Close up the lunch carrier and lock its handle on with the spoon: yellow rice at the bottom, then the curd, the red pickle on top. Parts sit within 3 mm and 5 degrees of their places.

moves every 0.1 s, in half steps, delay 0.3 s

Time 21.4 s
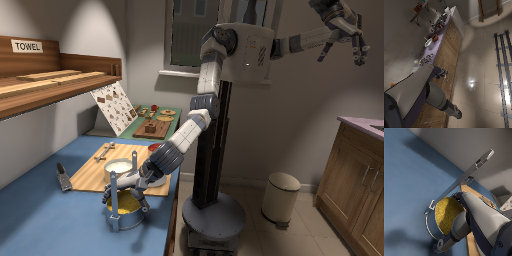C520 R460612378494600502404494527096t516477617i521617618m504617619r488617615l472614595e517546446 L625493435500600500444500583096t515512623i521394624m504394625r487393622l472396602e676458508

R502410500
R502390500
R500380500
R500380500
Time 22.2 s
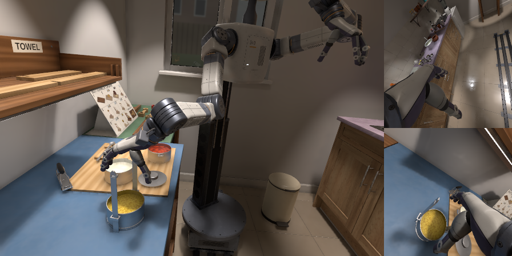C520 R460580378494600501404494527096t515478618i521616618m504616620r487617615l472614595e522547446 L625493435500600500444500583096t515512623i521394624m504394625r487393622l472396602e676458508

R471430567500492500500
R458468597502490500500
R450492611501488502500
R452514612501488502500
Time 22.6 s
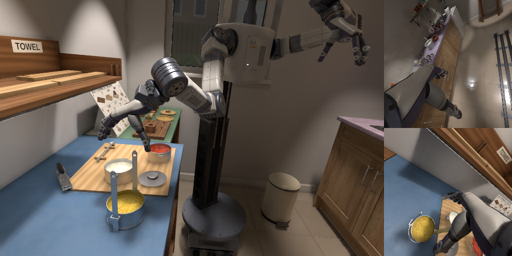C520 R458559382494600501403494525096t515478618i521616618m504616620r487617615l472614595e522543442 L625494435500600500444500583096t515512623i521394624m504394625r487393622l472396602e676458508

R456536605501486502500
R462562590501486502500
R468588573502488500500
R474604557500490500500
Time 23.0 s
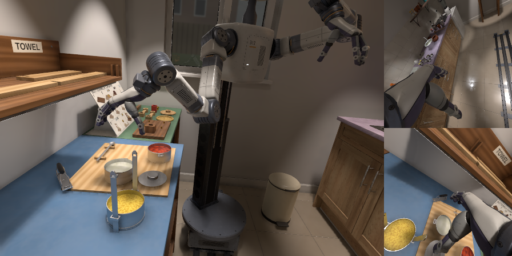C520 R449558403493600501402493517096t515478618i521616618m504616620r487617615l472614595e520553454 L625493435500600500444500583096t515512623i521394624m504394625r487393622l472396602e676458508

R478612550500490502500
R481610545500488502500
R481606543501488502500
R485590537500492502500
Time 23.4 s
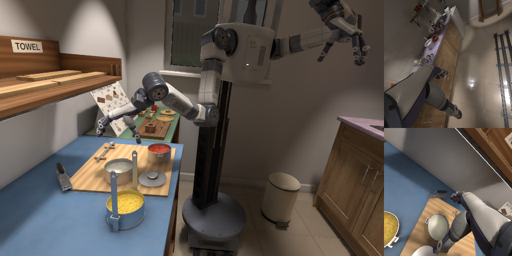C520 R443575417492600501401492509096t515478618i521616618m504616620r487617615l472614595e521562470 L625493435500600500444500583096t515512623i521394624m504394625r487393622l472396602e676458508

R489568528500494500500
R494540515
R497518505
hold
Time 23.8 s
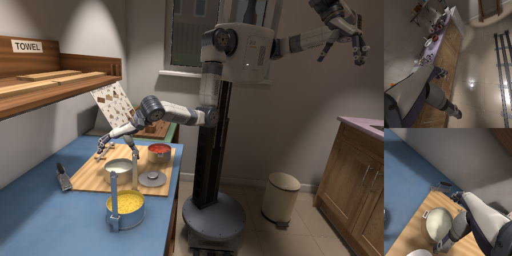C520 R439595425491600500400491502096t515478618i521616618m504616620r487617615l472614595e523567484 L625493435500600500444500583096t515512623i521394624m504394625r487393622l472396602e676458508

hold
hold
R500514500
R500530500
R502548500e498504516
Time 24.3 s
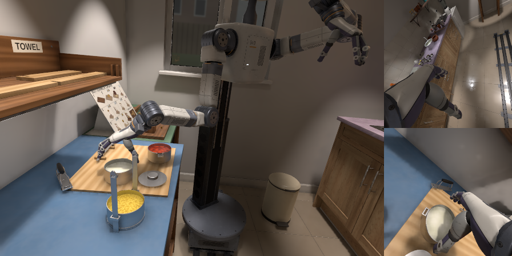C520 R439598426491600500400491501096t515478618i521616618m504616620r487617615l472614595e523567487 L625493435500600500444500583096t515512623i521394624m504394625r487393622l472396602e676458508

R500552500e496504516
R500548500e499502512
R500536500e503500505
R502522500
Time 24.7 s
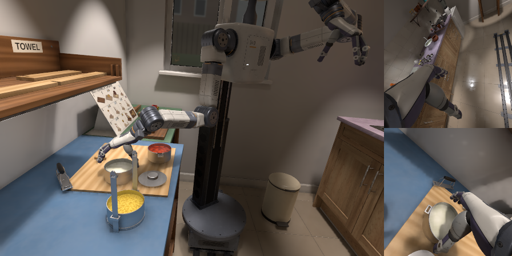C520 R439605426491600500400491501096t515478618i521616618m504616620r487617615l472614595e523568488 L625494435500600500444500583096t515512623i521394624m504394625r487393622l472396602e676458508

hold
hold
hold
Rt500505502i500495503m500495503r500497503l500496504
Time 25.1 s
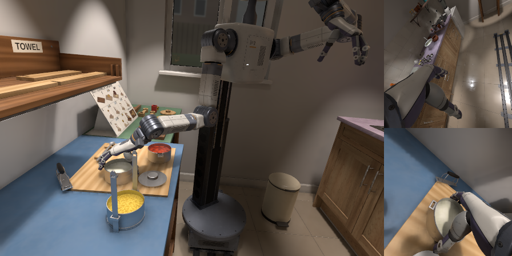C520 R439611426491600500400491501096t515478618i521616618m504616620r487617615l472614595e523568489 L625493435500600500444500583096t515512623i521394624m504394625r487393622l472396602e676458508

hold
Ri500495503m500495503r500496503l500495503
Rt500498499i500501500m500495503r500494503l500492505
Rm500495503r500494503l500493504
Rm500495502r500495503l500495503
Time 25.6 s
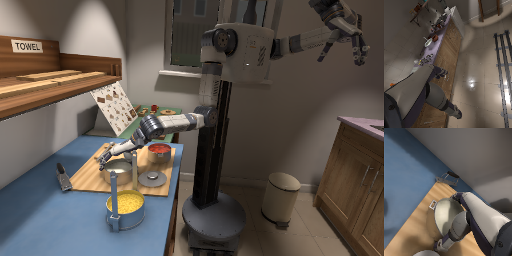C520 R439611426491600500400491501096t515481619i521613620m504612622r488614618l472609599e523568489 L625493435500600500444500583096t515512623i521394624m504394625r487393622l472396602e676458508

Ri500499500m500494501r500496502l500495503
Rt500511504i500490504m500496500r500496501l499503498
Rt501525507i500483506m500493501
Rt501535506i499479506m500490501
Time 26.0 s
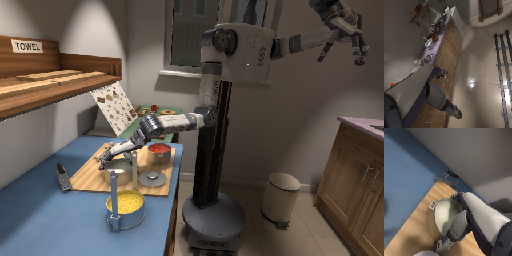C520 R439611426491600500400491501096t515479618i521615620m504608625r488608621l473599605e523568489 L625493435500600500444500583096t515512623i521394624m504394625r487393622l472396602e676458508

Ri499480505m500488501r500495501l500505497
Rt499526503i499478505m500485501r500493502
Rr501492502
hold
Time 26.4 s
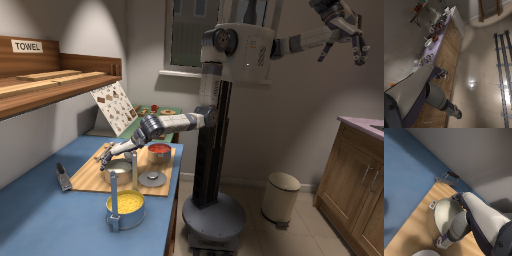C520 R439611426491600500400491501096t516489622i522612621m504608625r487606621l472602603e523568489 L626493435500600500444500583096t515512623i521394624m504394625r487393622l472396602e676458508

R500502500
R500500500t497524502m501484501
R500482500
R500458498500500502500t495523502r502492502
R502420490500502502500
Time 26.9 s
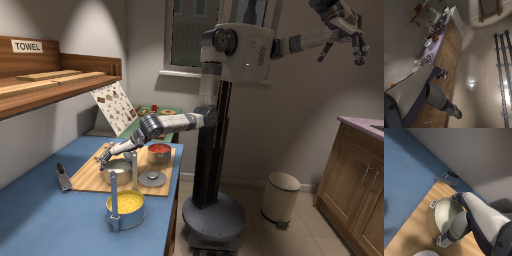C520 R439611426492600500400492501096t517490622i522611621m503608625r487606622l472605601e523568489 L625493435500600500444500583096t515512623i521394624m504394625r487393622l472396602e676458508

R508392485500504502500
R511378478500508502500
R512378474500510500500t494522502m502482502
R513378470500510500500
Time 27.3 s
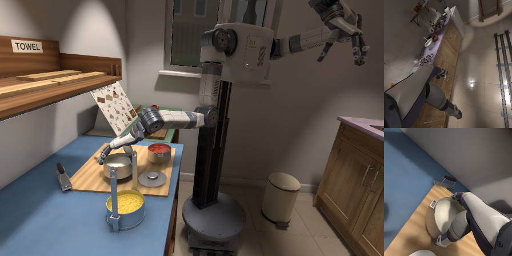C520 R439601425491600500400491501096t517490622i522611621m503609624r487606621l472605601e523568488 L625493435500600500444500583096t515512623i521394624m504394625r487393622l472396602e676458508

R511380470500510500500e481476434
R517382463500510500500t493521501i497478506r503491502e478472429
R522394452500508500500
R532424426500506500500
